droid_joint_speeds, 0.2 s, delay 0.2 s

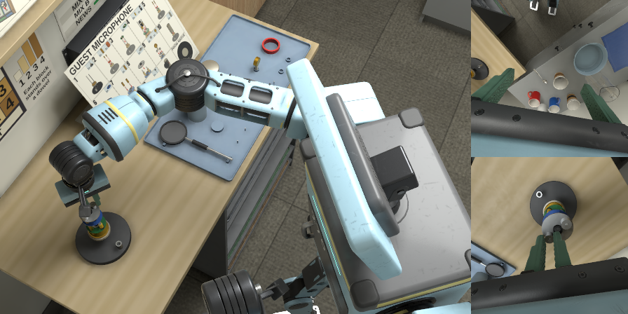R joints 104 35 -98 66 96 -87 105, 580 -293 202, 0 -1 -100, 97 25 0, 14. L joints 120 33 -67 107 -61 115 -96, 336 144 454, 0 0 -100, 0 100 0, 110. Torso joints 510. Base. Camera 388 359 1464, -12 -48 -87, -97 24 1

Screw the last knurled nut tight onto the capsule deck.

[0.04, 0.02, -0.11, 0.05, 0.06, 0.10, 1.83, 1.00, -0.02, 0.00, -0.01, 0.00, -0.01, -0.01, 0.00, 0.00, 0.004, 0.000, 0.000, 0.00]
